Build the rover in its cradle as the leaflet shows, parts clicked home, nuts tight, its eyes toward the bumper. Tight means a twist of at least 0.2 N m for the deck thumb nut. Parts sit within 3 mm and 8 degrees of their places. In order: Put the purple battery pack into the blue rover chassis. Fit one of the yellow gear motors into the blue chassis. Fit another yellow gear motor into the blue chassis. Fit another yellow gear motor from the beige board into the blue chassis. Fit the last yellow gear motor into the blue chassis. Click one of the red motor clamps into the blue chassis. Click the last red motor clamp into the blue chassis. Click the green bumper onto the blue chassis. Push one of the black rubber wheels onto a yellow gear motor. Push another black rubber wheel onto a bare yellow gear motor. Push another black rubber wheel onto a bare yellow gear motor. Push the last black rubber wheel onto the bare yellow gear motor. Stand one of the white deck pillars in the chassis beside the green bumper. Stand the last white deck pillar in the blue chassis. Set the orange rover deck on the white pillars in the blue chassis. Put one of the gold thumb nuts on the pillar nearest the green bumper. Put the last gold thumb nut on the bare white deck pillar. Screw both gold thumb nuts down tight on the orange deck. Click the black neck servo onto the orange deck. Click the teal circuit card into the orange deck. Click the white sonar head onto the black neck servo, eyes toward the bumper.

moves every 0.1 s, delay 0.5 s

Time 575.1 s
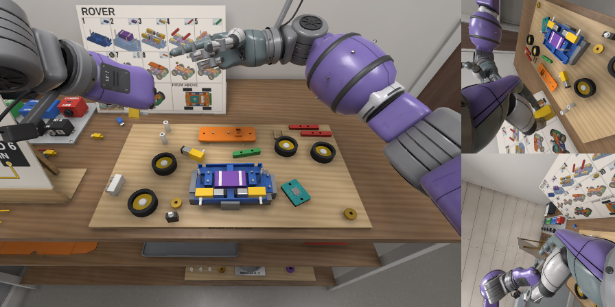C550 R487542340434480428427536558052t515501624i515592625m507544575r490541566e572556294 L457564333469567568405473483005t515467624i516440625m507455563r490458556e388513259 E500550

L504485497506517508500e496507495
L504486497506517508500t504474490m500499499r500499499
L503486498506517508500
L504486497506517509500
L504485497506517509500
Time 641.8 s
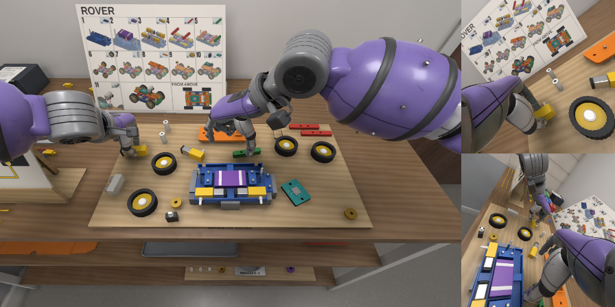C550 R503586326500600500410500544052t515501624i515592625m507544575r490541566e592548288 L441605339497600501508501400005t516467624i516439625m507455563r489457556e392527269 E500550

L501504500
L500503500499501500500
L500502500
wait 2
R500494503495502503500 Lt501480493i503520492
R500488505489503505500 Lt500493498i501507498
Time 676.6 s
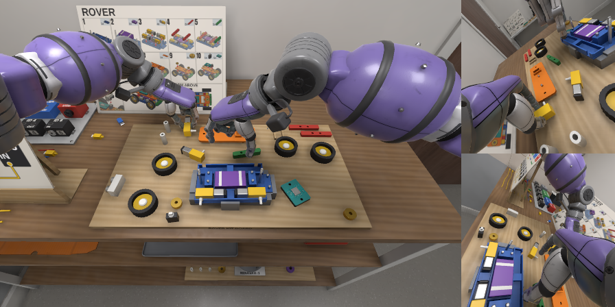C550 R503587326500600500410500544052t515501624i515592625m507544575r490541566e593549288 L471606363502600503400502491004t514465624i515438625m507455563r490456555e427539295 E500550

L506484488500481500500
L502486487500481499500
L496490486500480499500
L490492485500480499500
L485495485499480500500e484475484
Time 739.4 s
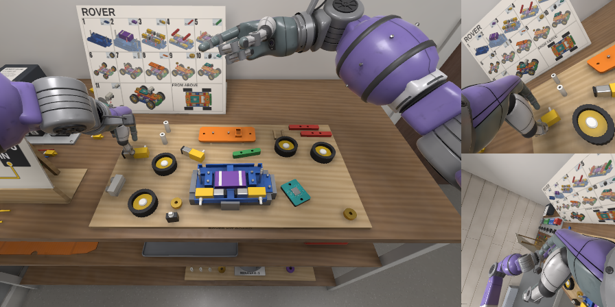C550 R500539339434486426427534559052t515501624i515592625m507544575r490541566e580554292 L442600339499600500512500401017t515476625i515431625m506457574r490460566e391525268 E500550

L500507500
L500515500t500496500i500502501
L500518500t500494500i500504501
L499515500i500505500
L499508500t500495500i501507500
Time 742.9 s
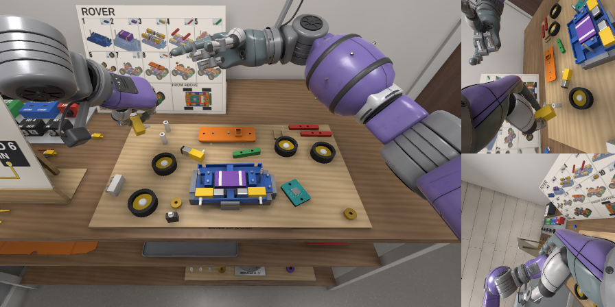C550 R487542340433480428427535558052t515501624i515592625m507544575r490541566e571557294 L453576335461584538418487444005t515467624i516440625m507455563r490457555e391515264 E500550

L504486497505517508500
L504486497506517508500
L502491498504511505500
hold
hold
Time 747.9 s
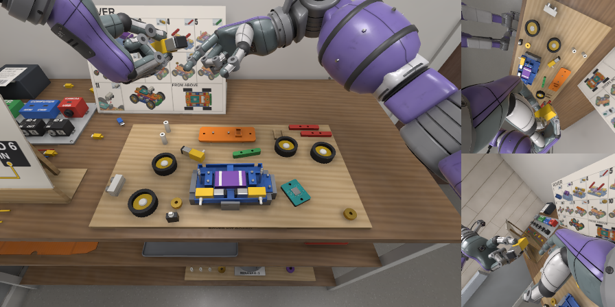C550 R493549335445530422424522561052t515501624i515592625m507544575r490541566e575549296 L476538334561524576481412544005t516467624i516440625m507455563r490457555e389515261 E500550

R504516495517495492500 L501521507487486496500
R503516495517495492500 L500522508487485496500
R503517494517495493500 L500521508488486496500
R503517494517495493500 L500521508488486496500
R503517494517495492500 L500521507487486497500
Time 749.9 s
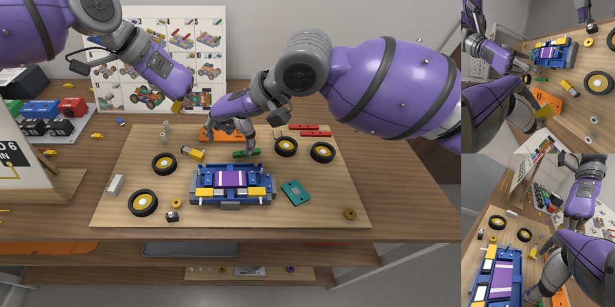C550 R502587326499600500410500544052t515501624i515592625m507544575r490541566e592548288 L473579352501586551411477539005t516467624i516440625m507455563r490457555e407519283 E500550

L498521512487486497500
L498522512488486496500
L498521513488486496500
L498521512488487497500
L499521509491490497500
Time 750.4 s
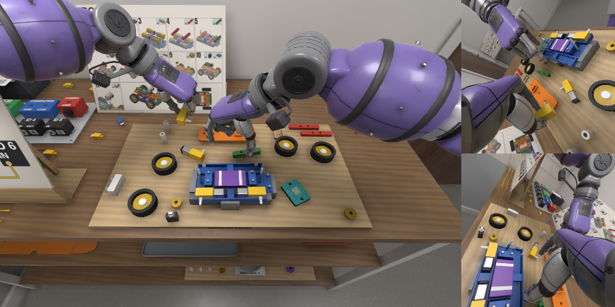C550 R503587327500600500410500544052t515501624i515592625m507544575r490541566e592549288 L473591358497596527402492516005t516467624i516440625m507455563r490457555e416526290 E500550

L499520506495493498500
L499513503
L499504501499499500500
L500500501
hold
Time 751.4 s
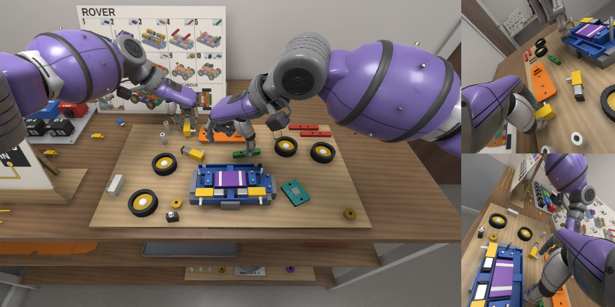C551 R503587326500600500410500544052t515501624i515592625m507544575r490541566e592549288 L472606363501600502400501491005t516467624i516440625m507455563r490457555e428539296 E500550

L506483488500480499500
L501486487500480499500
L495490486500481500500
L490493486500480500500
L485496486500480499500e483478484
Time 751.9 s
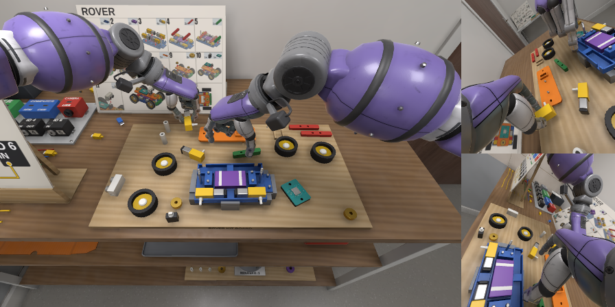C550 R503587326500600500410500544052t515501624i515592625m507544575r490541566e592549288 L474597361499600503403500474005t516467624i516440625m507455563r490457555e420529293 E500550

L481497485499480499500e482483483
L480498484499480500500e482486482
L480498485500480500500e484488483
L481500486500480500500e484495484
L481501488500479500500e481507484
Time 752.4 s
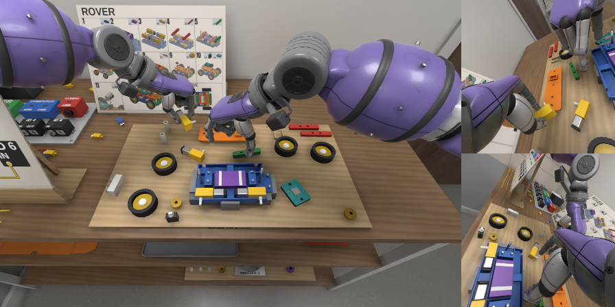C550 R503587326500600500410500544052t515501624i515592625m507544575r490541566e592549288 L471592354499600503419501442005t516467624i516440625m507455563r490457555e410516285 E500550

L480505490499479500500e480517485
L480508492500480500500e481523486
L480510493500480500500e485521488
L479512494500479500500e488517490
L479512494500480500500
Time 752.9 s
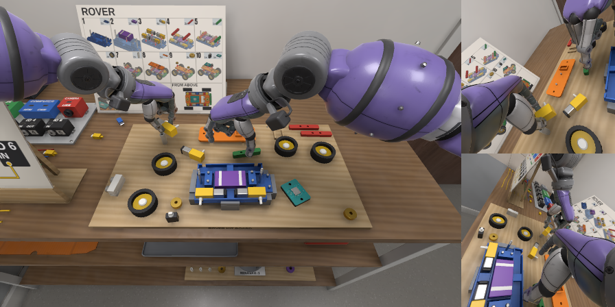C550 R503587326500600500410500544052t515501624i515592625m507544575r490541566e592549288 L461592346499600502445501417005t516467624i516440625m507455563r490457555e401512276 E500550

L480512495500480501500
L480513494500480501500
L481513495500481500500
L485515496500485500500
L489517497500490500500t502473489i505527488
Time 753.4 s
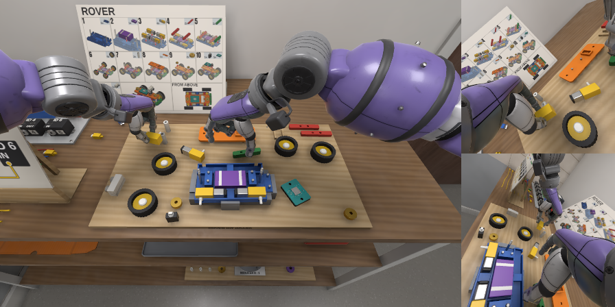C550 R503587327500600500410500544052t515501624i515592625m507544575r490541566e592549288 L450597342499600501479501402005t516467624i516440625m507455563r490457555e393522270 E500550

L495512498500495500500
hold
L500501500500500501500
hold
L500500500
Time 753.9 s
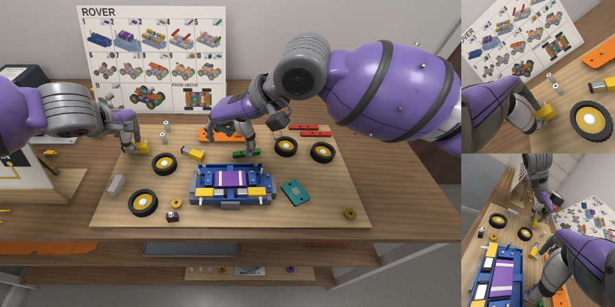C550 R503587326500600500410500544052t515501624i515592625m507544575r490541566e592549288 L442604340498600501506501400005t516467624i516440625m507455563r490457555e392526268 E500550

hold
L501501500
L501503500500499499500
L501504500
L501503500499499500500
Le502496503
L500501500500500500500
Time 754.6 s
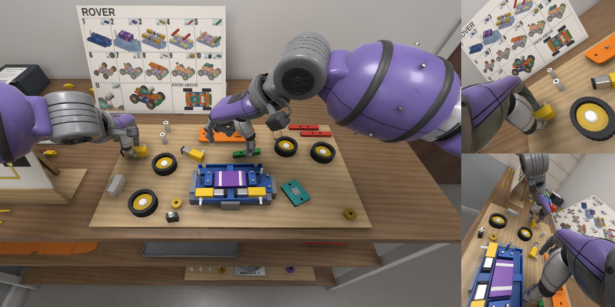C551 R503587326500600500410500544052t515501624i515592625m507544575r490541566e592549288 L441606339497600501509501400005t515467624i516440625m507455563r490457555e392528269 E500550

hold
hold
R500494503495502502500 Lt502479493i504521492
R500488505490503505500 L500500500t500493498i501507498
R500484507486504507500 Lt500501500i500499500
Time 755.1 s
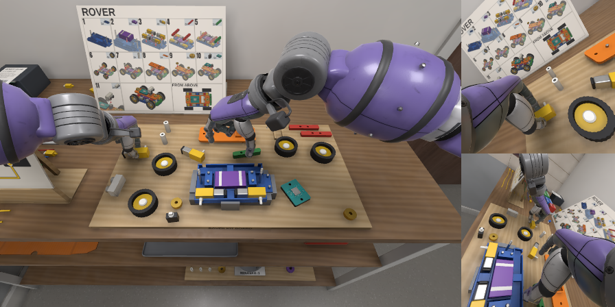C551 R503587326500600500410500544052t515501624i515592625m507544575r490541566e592549288 L441607339498600500510500401005t515467624i516440625m507455563r490457555e393527270 E500550

R500483507484505507500 Lt500501500i499499500
R500482508483505508500 L500500500t500502500i499498500
R500482507483505508500 L500499500t500502500i499498500
R501482506483505508500 L500498500t500505500i499495500m500500502r500501502
R501481507483505508500 L500496500i500495500r500501505
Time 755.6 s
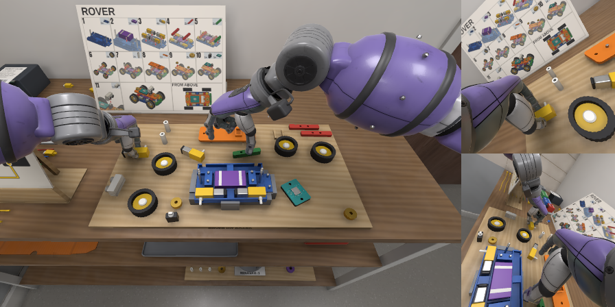C550 R503584327497600493411500546052t515501624i515592625m507544575r490541566e592548288 L441607339498600500510500401006t515468624i517439626m507455563r490457555e393527269 E500550

R500483506483504507500 L500494500m500501507r500501505
R500483506483505507500e492496505 L500491500500500499500m500501504r500501505
R500483506483505507500e494497503 L500490500m500501507r500501505
R501483505483505507500e494498503 L500489500500500499500t501501500i500499500m500500505r500501505
R501483505483505508500 L501490500m499500505r500501504
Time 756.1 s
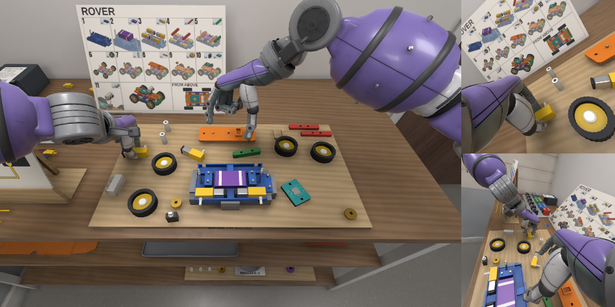C551 R502574330480590462416504554052t515501624i515592625m507544575r490541566e588547291 L441606339498600500510500401013t515472624i515434626m507455564r490457556e392527269 E500550

R501483505483505508500 L500491500500500499500
R500484505483505508500 Lt500501500
R500483505484505507500 Lm500500501
R500483505483505507500
R501483505483505508500 L501500500
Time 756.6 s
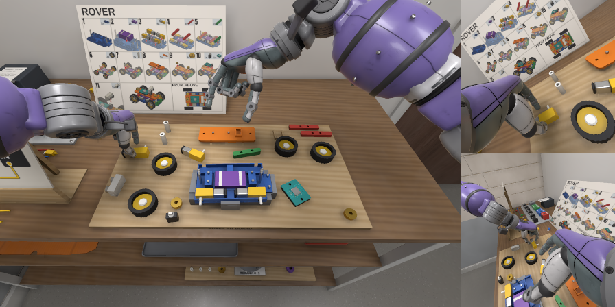C551 R502564332465571439420510559052t515501624i515592625m507544575r490541566e584547293 L441602339499600500510500401016t515475624i515431626m507457572r490459565e391525268 E500550

R500484504483505508500
R500484504483505508500
R500484504483504507500
R500484504483504507500
R500485503483505508500e502504499
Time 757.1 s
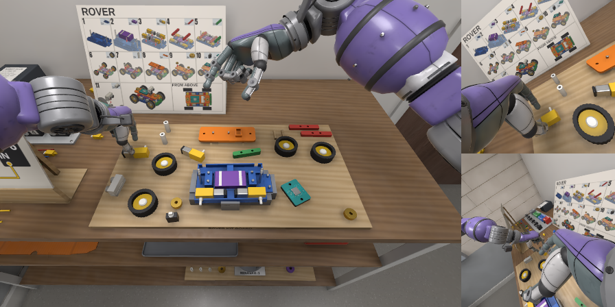C550 R501554334451545425423518561052t515501624i515592625m507544575r490541566e581548294 L442600339500600500510500401017t515476624i515430626m506457574r490460566e391525267 E500550

R500485503483505508500
R500488504484505507500
R499492506484505507500
R498499508485505507500
R498504508488503505500
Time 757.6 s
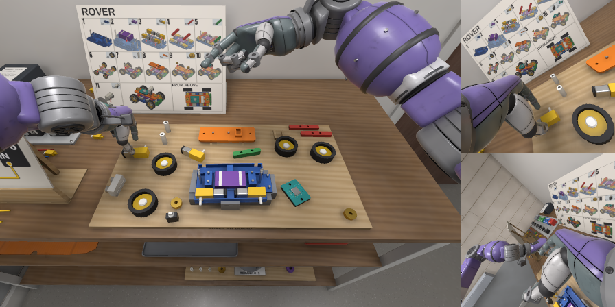C551 R501544336440513421425527561052t515501624i515592625m507544575r490541566e580550294 L442600339500600500510500401017t515476624i515430626m506457574r490460566e391525267 E500550

R499504505494502503500
hold
hold
hold
L499508500500501500500
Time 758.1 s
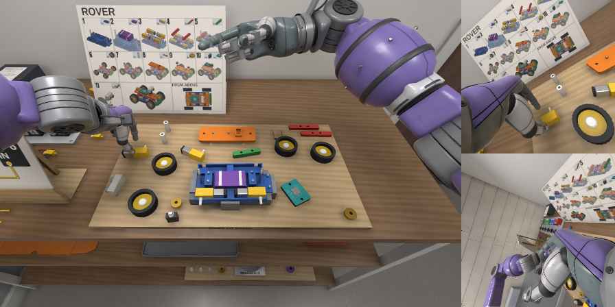C550 R500539339434486426427534559052t515501624i515592625m507544575r490541566e580554292 L442600339500600500510500401017t515476624i515430626m506457574r490460566e391525267 E500550

L499515500500502500500t500497500i500504500
L500517500500502500500t500495500i500506500
L500514500i500507500
L500509500t500496500i500507499
Lt500496500i501507500
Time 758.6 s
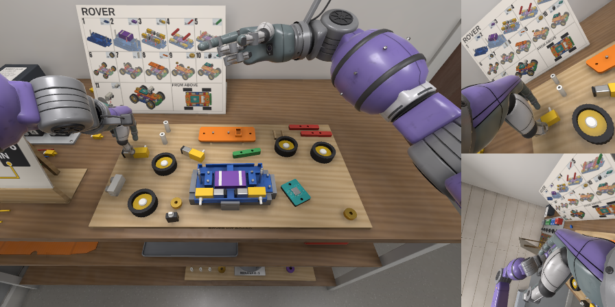C550 R500540340433480428427535558052t515501624i515592625m507544575r490541566e579555292 L442600339500600500510500401017t515476624i515430626m506457574r490460566e391525267 E500550

Lt500496500i501506500
Lt500496499i501505499
Lt501486495i502515494m500500497r500500498
Lt502476491i504524489r500500497
R497500500 L500498500t503472489i505525488m500500497
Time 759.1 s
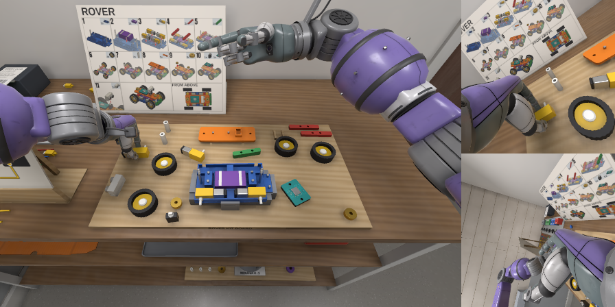C551 R500540340433480428427535558052t515501624i515592625m507544575r490541566e579555292 L442607339500600500508500400008t515471624i515438626m506457574r490460566e392528268 E500550

R485502502 L501489500500503501500t503471489i505526488m500500497r500500497
R473503504 L503481499500507503500m500500497r500500497e499486498
R469505501 L505480498499512506500m500500497e501484500
R474506497 L508483498499516508500m500500497r500500497
R486505497 L509484498499518508500
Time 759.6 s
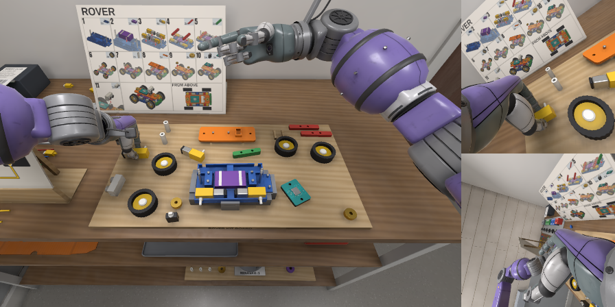C551 R500540340433480428427535558052t515501624i515592625m507544575r490541566e579555292 L442607339500600500508500400005t515469624i516441625m506456572r490460564e392528268 E500550

R495503498 L509485497499518508500m500500497r500499497
L509486497499518508500
L509486497499518509500m500500497r500499498e501497501
L508486497499518509500
L508486497500518508500
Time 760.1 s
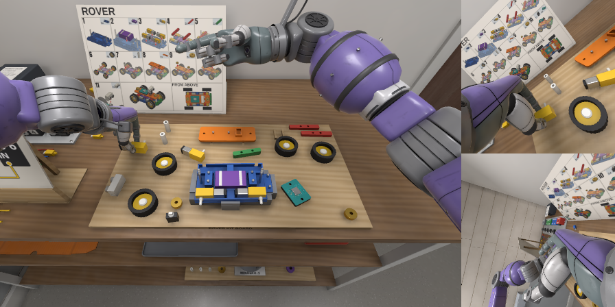C551 R489542340433480428427535558052t515501624i515592625m507544575r490541566e572556294 L443600339493600500492500400005t515469624i516441625m506456568r490460560e392523268 E500550

L508485497502518508500t504472489m500499498r500499499
L507485496503517508500
L506485496504517509500
L506485497505517508500
L506485496506517508500
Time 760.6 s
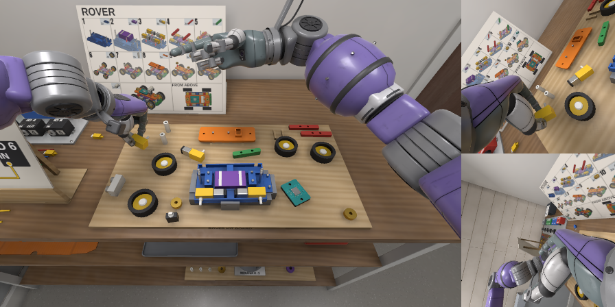C551 R487543340433480428427535558052t515501624i515592625m507544575r490541566e572557294 L447592337478597503461494408005t515469624i516441625m506456564r490458557e392520268 E500550

L506486496506517508500
L506486496506517508500e496499494
L505485497506516508500e496500494
L505486496506517508500e497498494
L505485496506517509500
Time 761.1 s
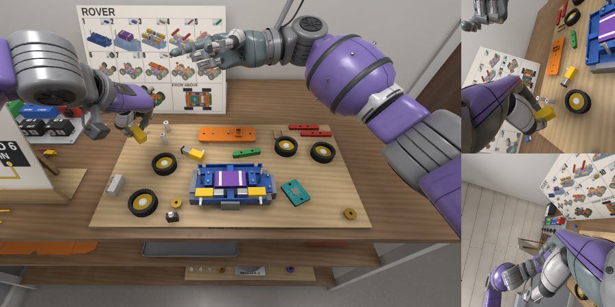C551 R487543340433480428427535558052t515501624i515592625m507544575r490541566e572557294 L450584336466592518435491425006t515469624i516441625m506455562r490458556e392516267 E500550

L505486496506517509500
L505486497506517508500e495502493
L504486497506517508500e495504493
L504486497506517508500
L504486496506517508500
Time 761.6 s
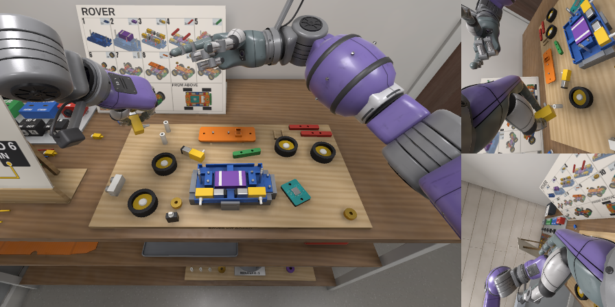C551 R487543340433480428427535558052t515501624i515592625m507544575r490541566e572557294 L454575335462583542415487449006t515469624i516441625m506455562r490458556e390514263 E500550

L504486497505516508500
L502491498503510505500
hold
hold
L502494499503506503500e498504498
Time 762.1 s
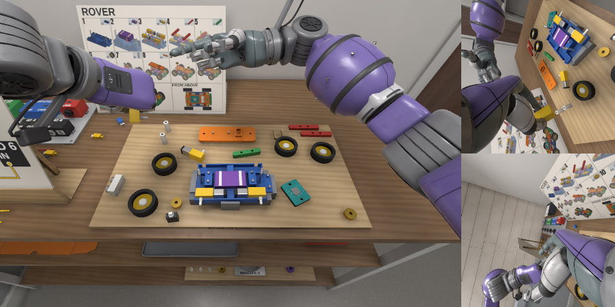C550 R487543340433480428427535558052t515501624i515592625m507544575r490541566e572557294 L456567334467571562406477475006t515469624i516441625m506455562r490458556e388515259 E500550

L504488497505513507500e496503495
L504486496506517508500
L503486497506517508500
L503486498506517508500
L504486498506517509500
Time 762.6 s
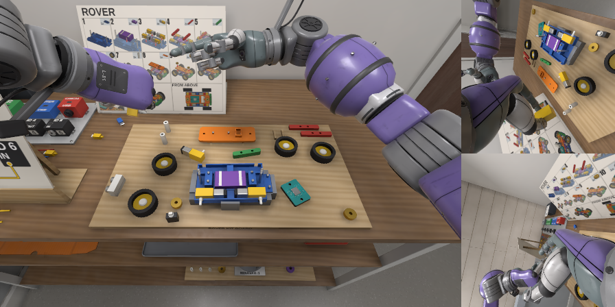C551 R487543340433480428427535558052t515501624i515592625m507544575r490541566e572557294 L457564333470566569405472486006t515469624i516441625m506455562r490458556e387514258 E500550

L504485498506517509500e496504496
L503485497506517508500e497505496
L503486497506517508500e498501496
L503485498506517508500e499496496
L503486499506517508500
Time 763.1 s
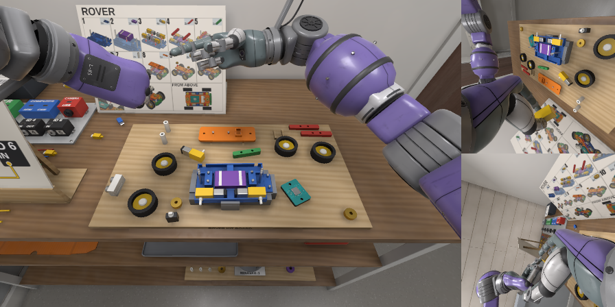C551 R487542340433480428427535558052t515501624i515592625m507544575r490541566e572557294 L460556332485554582410459511006t515469624i516441625m506455562r490458556e386514255 E500550

L503486499506517508500
L503485498507517509500e500503501
L503485498507517509500
L503486498506517508500
L504485499506517508500
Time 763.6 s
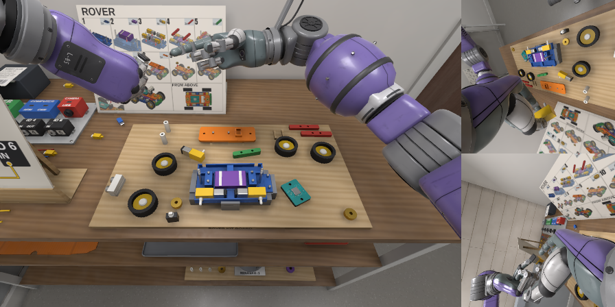C550 R487542340433480428427535558052t515501624i515592625m507544575r490541566e572557294 L462548331504544590424444531006t515469624i516441625m506455562r490458556e385514253 E500550

L504486499506517508500
L504489499507517508500t505472488r500499500
L505492498508517507500
L507497498508516506500
L508502497510516506500
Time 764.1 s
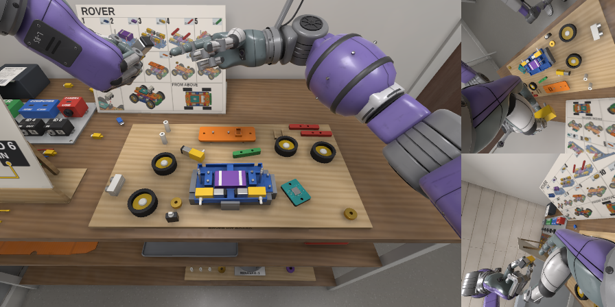C551 R487542340433480428427535558052t515501624i515592625m507544575r490541566e572557294 L465540330526536590445429544006t515469624i516441625m506455562r490458556e385514254 E500550

L509507497510517505500
L510509497510516504500
L511509498510515503500t502473489e500503501
L514508504507511502500
L515507511504506501500
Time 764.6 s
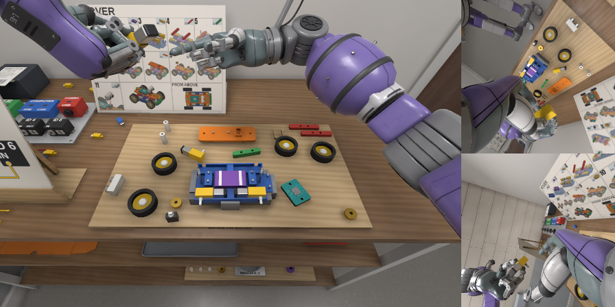C550 R487542340433480428427535558052t515501624i515592625m507544575r490541566e572557294 L468535329548529583469417547005t517468624i516441625m506455562r490457556e386515255 E500550

L510505510
hold
R500499500
L500499499
R501499500501499499500
